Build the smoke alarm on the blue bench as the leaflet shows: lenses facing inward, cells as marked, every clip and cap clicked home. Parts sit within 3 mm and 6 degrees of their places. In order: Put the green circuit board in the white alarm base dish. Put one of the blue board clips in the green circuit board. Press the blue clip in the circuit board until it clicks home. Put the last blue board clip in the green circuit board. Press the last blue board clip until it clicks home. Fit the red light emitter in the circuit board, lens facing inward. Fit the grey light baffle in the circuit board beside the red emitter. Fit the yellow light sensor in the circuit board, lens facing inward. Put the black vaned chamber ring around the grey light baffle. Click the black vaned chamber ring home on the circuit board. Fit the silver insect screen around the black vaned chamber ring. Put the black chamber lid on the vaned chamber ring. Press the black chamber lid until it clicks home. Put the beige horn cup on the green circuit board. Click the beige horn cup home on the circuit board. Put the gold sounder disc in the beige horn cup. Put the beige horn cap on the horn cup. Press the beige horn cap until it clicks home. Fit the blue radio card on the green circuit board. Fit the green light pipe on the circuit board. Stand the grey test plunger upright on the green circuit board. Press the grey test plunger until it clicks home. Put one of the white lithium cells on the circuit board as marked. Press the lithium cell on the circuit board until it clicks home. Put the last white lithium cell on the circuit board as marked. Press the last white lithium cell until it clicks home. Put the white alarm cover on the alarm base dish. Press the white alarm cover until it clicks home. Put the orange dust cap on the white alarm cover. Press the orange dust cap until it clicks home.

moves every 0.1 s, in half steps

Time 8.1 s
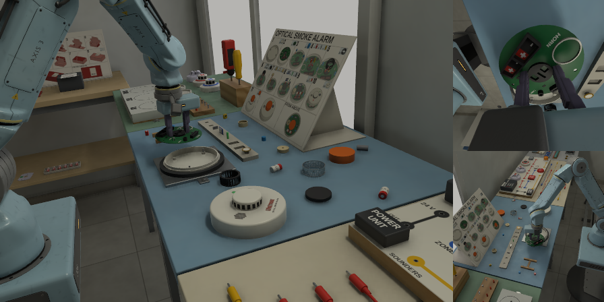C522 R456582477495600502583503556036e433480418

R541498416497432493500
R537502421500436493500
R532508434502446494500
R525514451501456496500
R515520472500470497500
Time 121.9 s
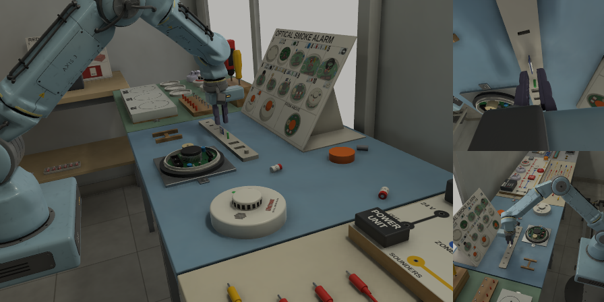C522 R485586507502600500593498536013e441496451

hold
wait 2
R500512503
R500526503499500502500
R499530502e516520499
R500524500e512516497
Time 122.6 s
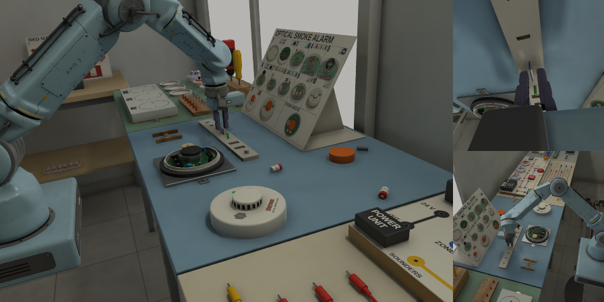C522 R485591508501600500593499536013e443499451

R500516500e507508500
R502508501e503502502
hold
hold
R500500500500500500493
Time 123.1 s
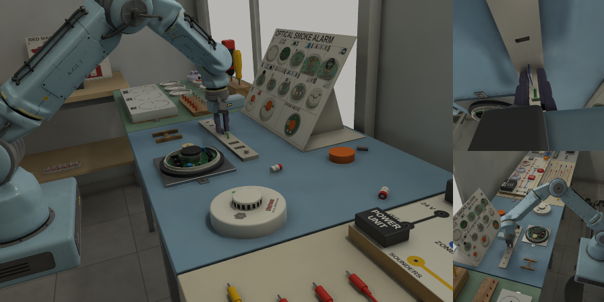C522 R485593508501600500593499536013e444500451

hold
hold
R500500500500500500497
hold
hold
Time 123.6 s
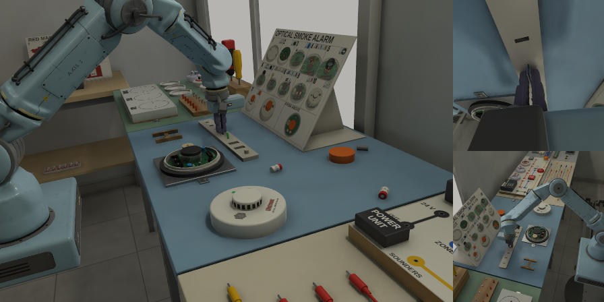C522 R485593508501600500593499536005e444500451

hold
hold
R500486500
R500472497
R496452478500502500500
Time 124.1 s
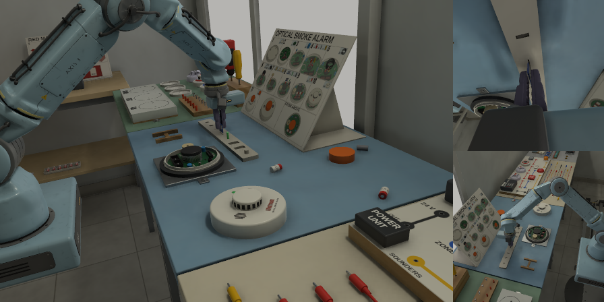C522 R485589507501600500593499536004e443498451

R492444453
R486454423500502500500
R484476410500502500500
R482488398500504500500
R482494398
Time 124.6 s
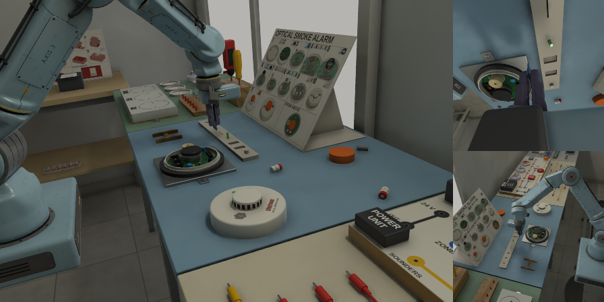C522 R481580485501600500594499534004e434486437

R483498404500502500500
R485502408500502500500
R486506426
R491514444499502502500
R495520469
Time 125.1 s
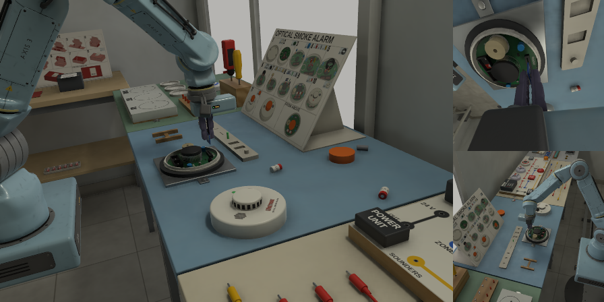C522 R478582465501600500595499532004e427481425

R498520489
R500514497
R500508500
R500504500
hold
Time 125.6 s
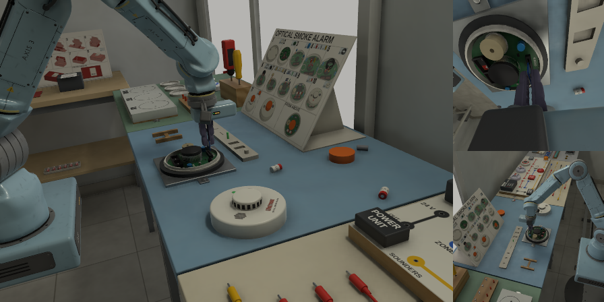C522 R477585464501600500595499532004e429482424

hold
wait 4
R500508500
R500516500500502500500
R500516500
R500512500
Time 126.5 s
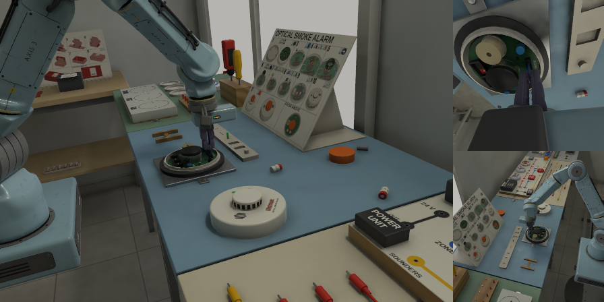C522 R477588464501600500595499531004e430483425

R500512500
R500512500
R499508502
hold
hold
hold
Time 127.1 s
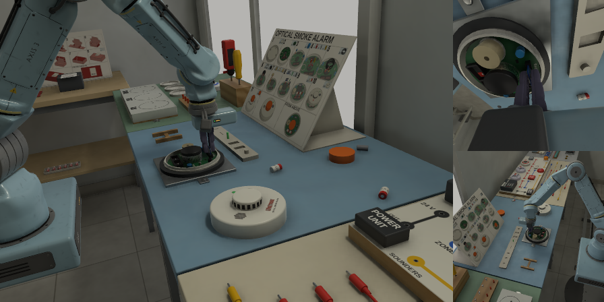C522 R477589464501600500595499531004e431483425

R500502500500500500503
hold
R500500500
R498498499
hold
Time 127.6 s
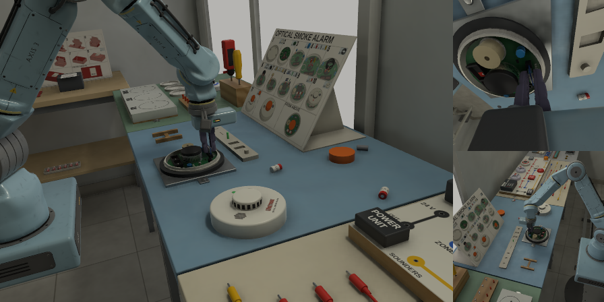C522 R477589464501600500595499531008e431483425

R498500499
hold
hold
hold
R500492500
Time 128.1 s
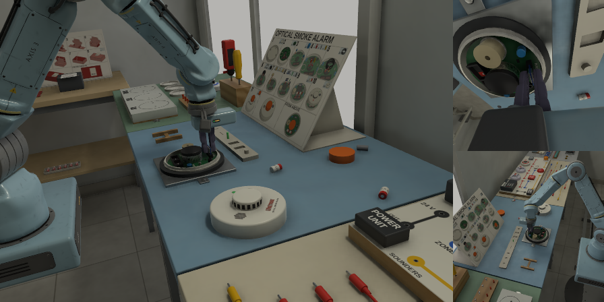C522 R477589464501600500595499531008e431483425

R500484500
R500474503500504500500
R503470510500514500505
R514468535500536500500
R525472562500556500500
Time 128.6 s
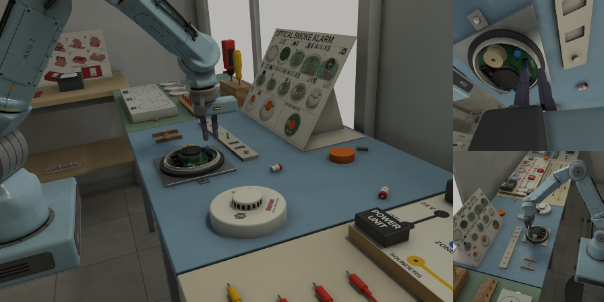C522 R479582469501600500599499513013e428481427

R531484581500566500500
R532496587500568500500
R533504585500566500500
R531506584500564500500
R526512567500554500500e523532551
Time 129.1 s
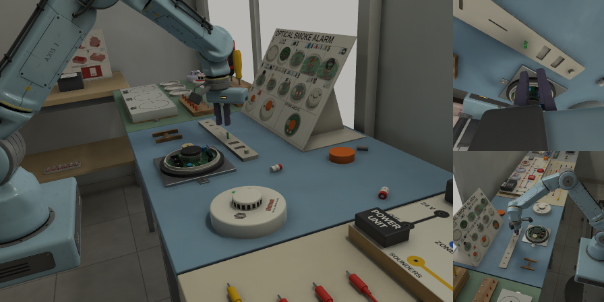C522 R487581491500600500588500453013e434488444

R520518551501544498500e519530538
R512522528501530498500e514520525
R503522512500516500500
R502514501500506500500
R500508500
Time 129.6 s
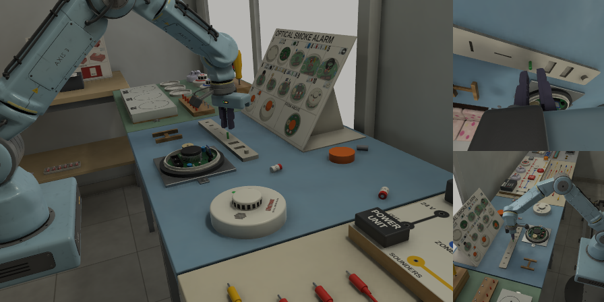C522 R490586497501600500578500437013e437493451

hold
hold
R500500500
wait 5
R500512500
R500524500
R500528500
